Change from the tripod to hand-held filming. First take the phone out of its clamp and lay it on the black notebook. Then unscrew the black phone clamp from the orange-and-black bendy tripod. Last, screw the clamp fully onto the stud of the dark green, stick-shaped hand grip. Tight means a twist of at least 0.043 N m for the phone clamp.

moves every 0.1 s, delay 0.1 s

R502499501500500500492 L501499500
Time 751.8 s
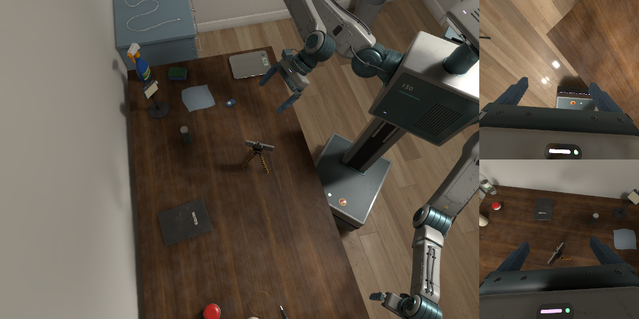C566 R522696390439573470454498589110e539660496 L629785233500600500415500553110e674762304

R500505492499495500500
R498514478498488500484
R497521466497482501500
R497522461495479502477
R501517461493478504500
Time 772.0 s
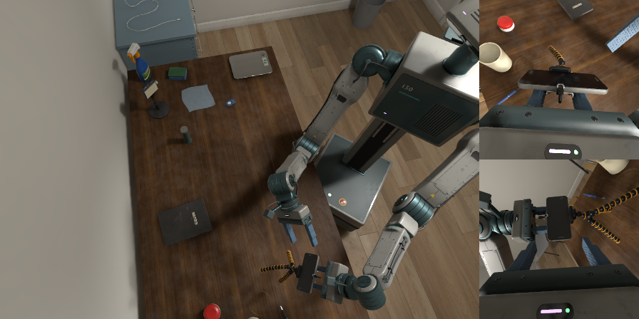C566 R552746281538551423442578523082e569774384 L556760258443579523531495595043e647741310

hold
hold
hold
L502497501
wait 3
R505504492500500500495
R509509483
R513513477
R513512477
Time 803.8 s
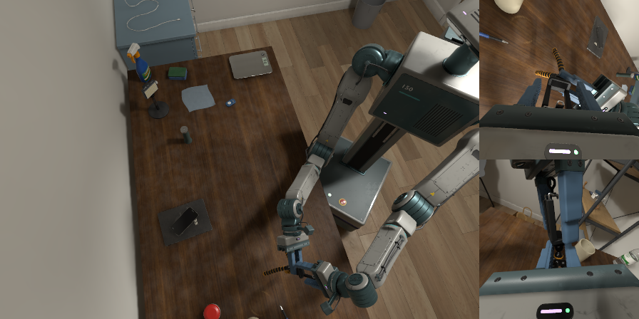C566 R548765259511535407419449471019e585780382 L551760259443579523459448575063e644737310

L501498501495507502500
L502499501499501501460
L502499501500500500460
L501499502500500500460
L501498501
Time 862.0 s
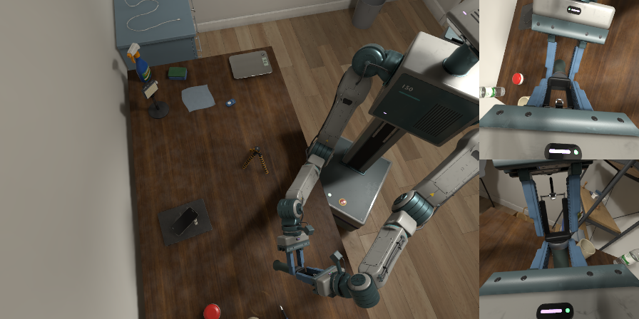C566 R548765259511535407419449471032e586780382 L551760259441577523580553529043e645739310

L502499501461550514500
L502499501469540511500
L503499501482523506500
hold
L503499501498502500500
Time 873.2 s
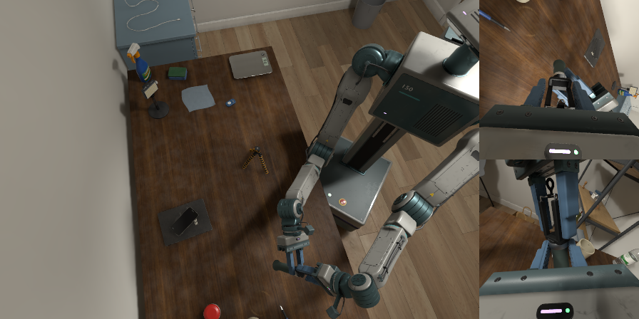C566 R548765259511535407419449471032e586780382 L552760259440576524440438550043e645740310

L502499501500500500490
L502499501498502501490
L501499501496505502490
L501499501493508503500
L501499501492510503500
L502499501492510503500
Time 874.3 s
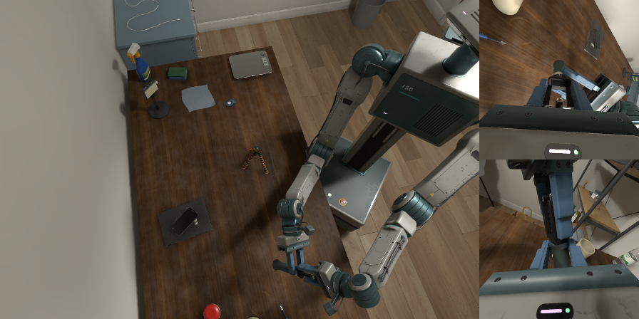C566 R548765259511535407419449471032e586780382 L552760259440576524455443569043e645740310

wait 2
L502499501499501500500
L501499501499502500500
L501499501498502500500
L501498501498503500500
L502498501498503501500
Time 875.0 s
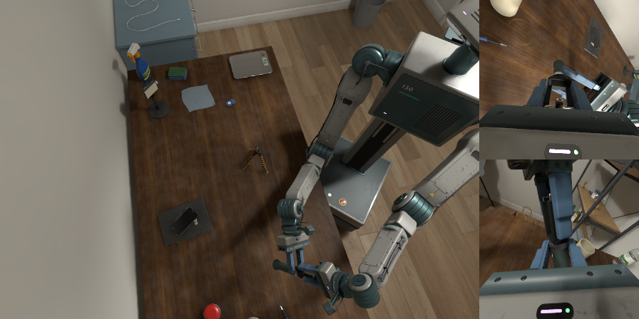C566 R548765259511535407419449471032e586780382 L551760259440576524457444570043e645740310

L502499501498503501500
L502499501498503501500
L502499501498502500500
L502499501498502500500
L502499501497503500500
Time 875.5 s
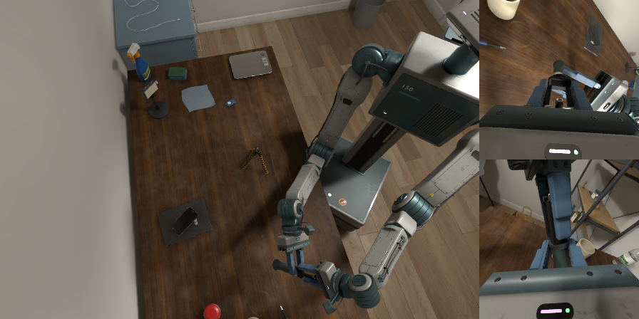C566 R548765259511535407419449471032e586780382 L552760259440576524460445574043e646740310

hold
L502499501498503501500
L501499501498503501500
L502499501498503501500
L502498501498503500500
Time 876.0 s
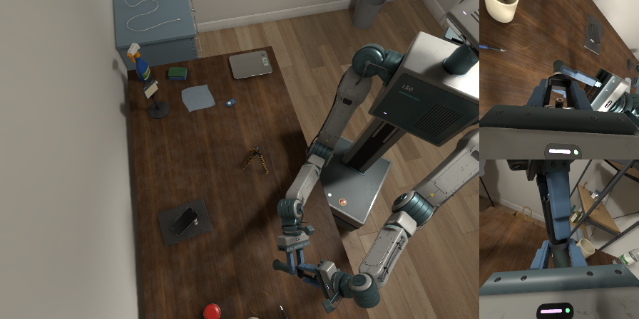C566 R548765259511535407419449471032e586780382 L552760259439576524464447577043e646740310

L502498501498502500500
L502498501498502500500
L502499501497503500500
L502499501497503501500
L502499501497503501500
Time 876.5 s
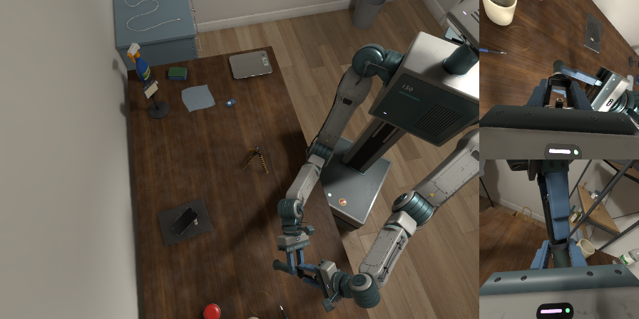C566 R548765259511535407419449471032e586780382 L552760259439576524466449579043e646740310

R501498501500500500500 L501498501500499500500
hold
hold
hold
L501498501500500500500
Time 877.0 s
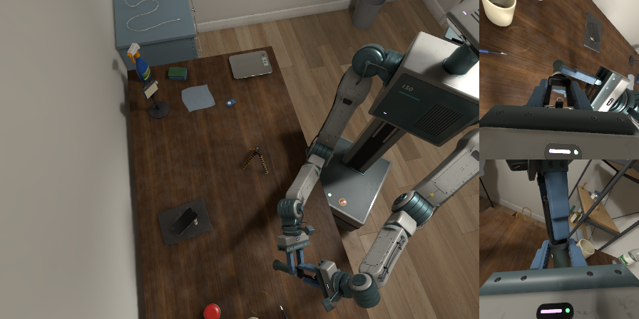C566 R548765259511535407419449472032e586780382 L551760259440576524467449579043e645740310

hold
hold
L502499501499501500500
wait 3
L501498501499501501500
L501498501498502501500
L501498501498502501500
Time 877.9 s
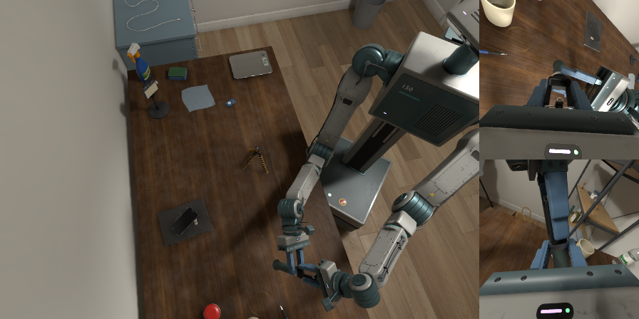C566 R548765259510535407419449472032e586781382 L552760259439576524468450580043e645740310

L502498501498503501500
L501498501500500500500
hold
hold
hold
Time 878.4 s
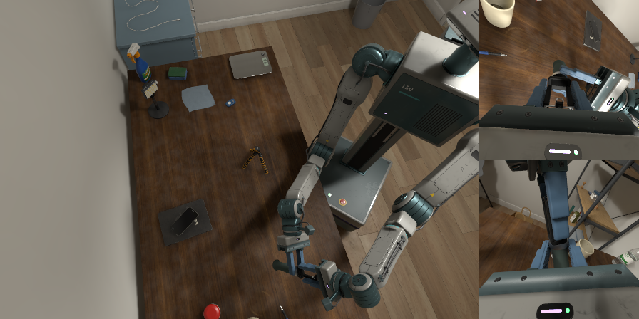C566 R548765259510535407419449472032e586781382 L551760259440576524468450581043e645740310

R501498501
hold
hold
L502498501499501501500
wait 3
L501499501499501500524
hold
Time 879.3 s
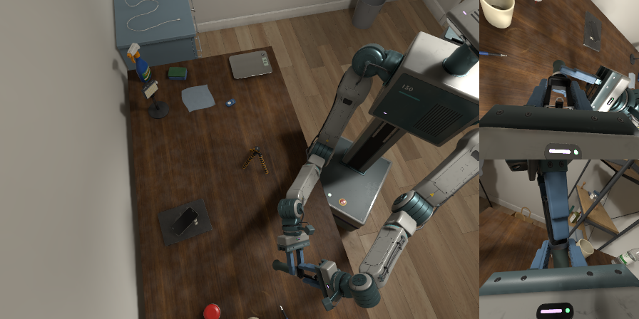C566 R548765259510534407419448472032e586781382 L552760259439576524469450581043e646740310

hold
hold
L502498501
hold
L504496500
L511486498
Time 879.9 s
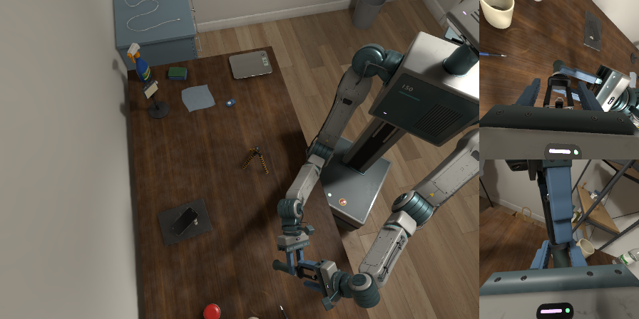C566 R548765259511535407419449472032e586781382 L552760259439576524470451581067e646740310

L519475494
L524467492
R500500501499501501500 L526465491
R494506504 L526465492
R485512509498501500500 L524468493
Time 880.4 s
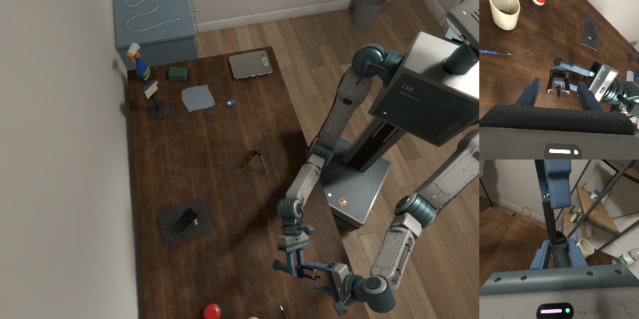C566 R548765259510535407419449472032e586781382 L558751256439576523469451581067e648740308

R474508516495503499500 L517477495
R466498523492505499500
R458484531488508498500
R455476537485510498500
R455471542483510497500
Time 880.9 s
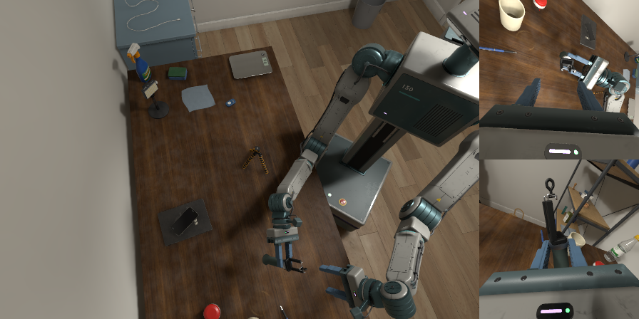C566 R536767266505527404417448481032e579783391 L565742254439576524470451581067e650739305

R457470544483510496500
R458470546483510496500
R459471548484510495500
R461472550484510494500
R462473551484509493500
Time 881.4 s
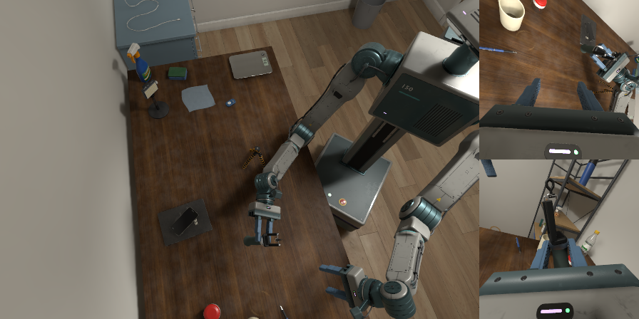C566 R515754287490500401413452509032e565786416 L565742254440576524470451581067e650739305

R462475552485510492500
R462478552486510491500
R461481553487511491500
R460484553488511492500
R459488553490513495500
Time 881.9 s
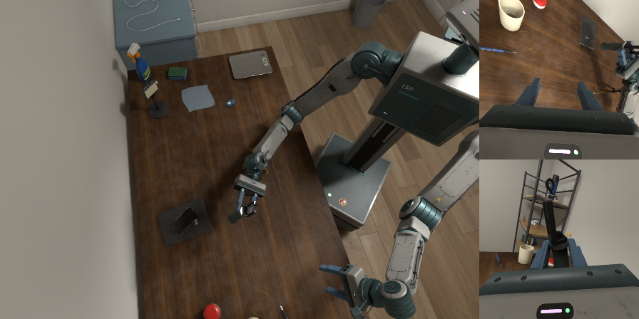C566 R497745310474482405410468531032e555781439 L565742254440576524470451581067e650739305

R458492553493515498500
R457497553497518502500
R457499553499519505500
R457502553500519505500
R457504554499518502500
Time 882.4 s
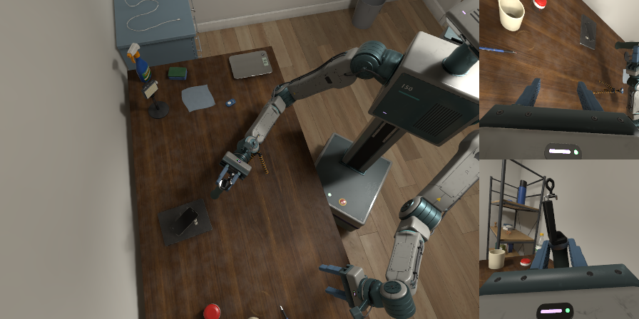C566 R478743333453475416420471553032e547772459 L565742254440576524470451581067e650739305

R457508554497517497500
R457512554496517493500
R458517553495517490500
R460521553495517489500
R461524553495517489500
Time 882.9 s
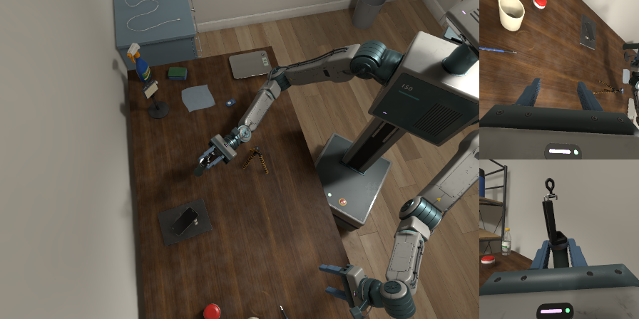C566 R461747354434475430433478571032e544763471 L565742254440576524470451581067e650739304

R463526554496517489500
R465528554496517489500
R468529555497517490500
R471531556498518491500
R473532557498518491500
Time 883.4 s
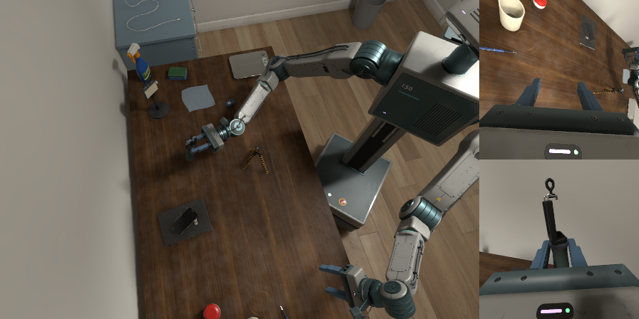C566 R444759377415484450450493587032e542757479 L565742254440576524470451581067e650739304

R476533558499518491500
R478534558499517492500
R482533557500517492500
R485533554500516493500
R490532542500513495500
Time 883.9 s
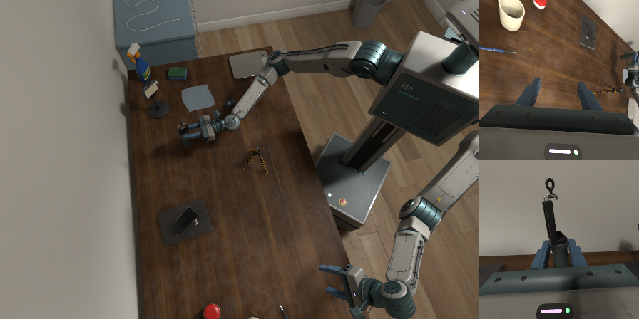C566 R433774402404495474474500596032e543753484 L565742254440576524470451581067e650739304

R494531529500509497500
R498528515
R501522506
R502516501
R502511500
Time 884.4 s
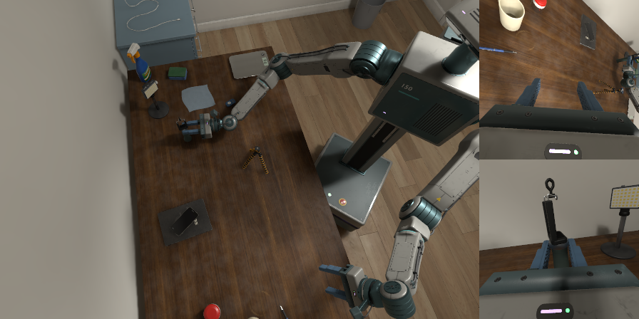C566 R430788414401500486486501599032e547760482 L564742254440576524470451581067e650739304

hold
R502501500
hold
hold
R501499500500500499533
hold
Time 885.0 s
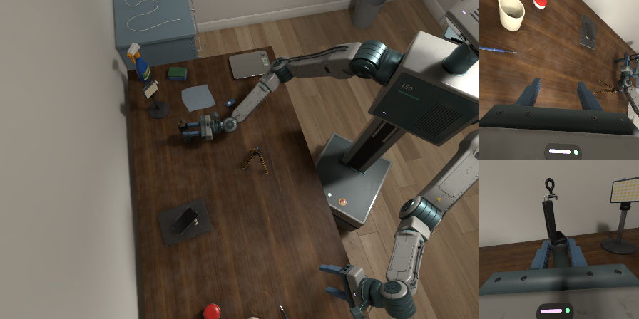C566 R430791414401500486486501599032e547761480 L565742254440576524470451581067e650739304

hold
hold
hold
hold
R504497501
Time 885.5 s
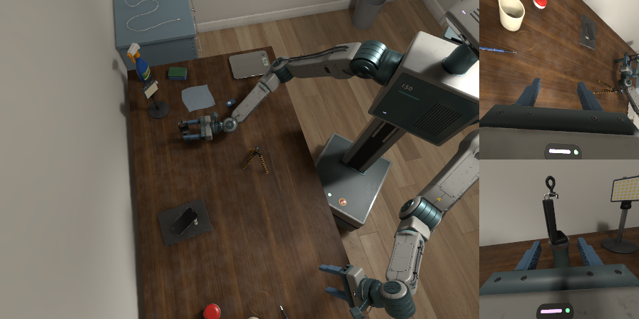C566 R430791414401501486486501599065e547761480 L565742254440576524470451581067e650739304

R514496503
R525495504
R533492505
R536489505500500501520
R536481505
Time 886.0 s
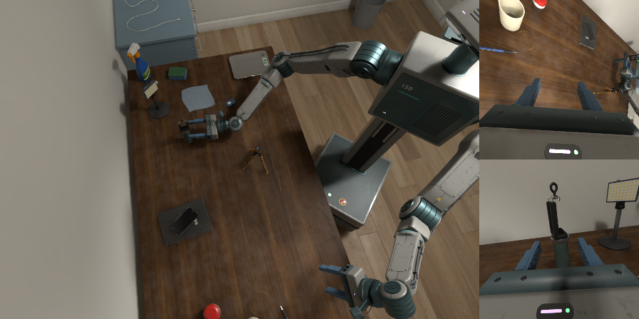C566 R438790415401501486486501599065e549758486 L565742254440576524470451581067e650739304

R536474505500500501525
R536467505
R535466505500500500500
R525475503
hold
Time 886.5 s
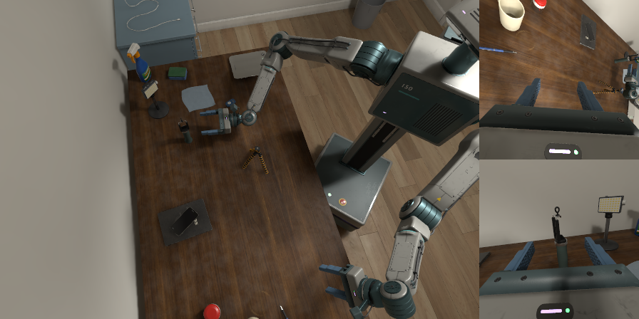C566 R454778417401500486486501599090e543737498 L565742254439576524470451581067e650739304

hold
hold
hold
hold
hold
hold
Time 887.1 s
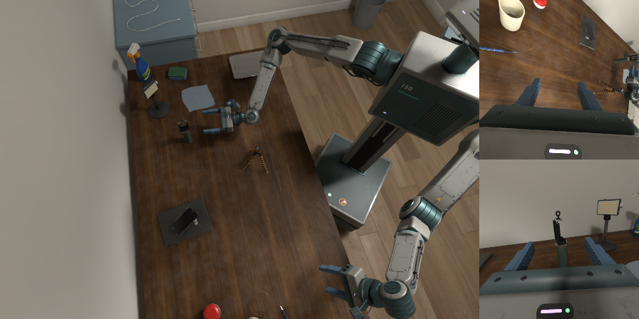C566 R455777417401500486486501599090e543735498 L565742254440576524470451581067e650739304

hold
R501498501
hold
hold
hold
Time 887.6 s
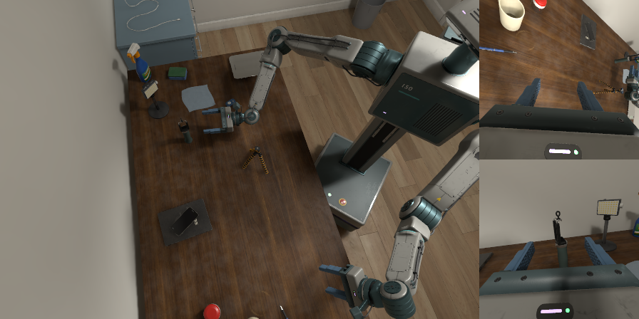C566 R455777417401500486486501599090e542735498 L565742254440576524470451581067e650739304

hold
hold
hold
hold
hold
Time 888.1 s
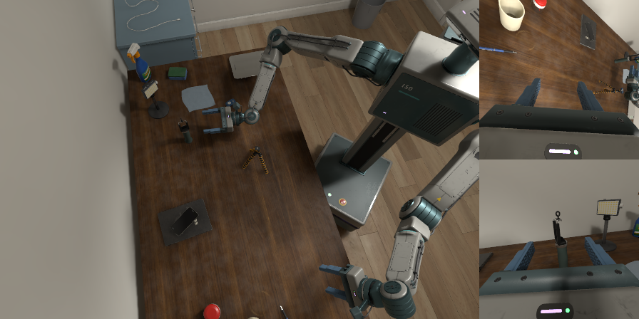C566 R455777417401500486486501599090e542735498 L565742254440576524470451581067e650739304

done
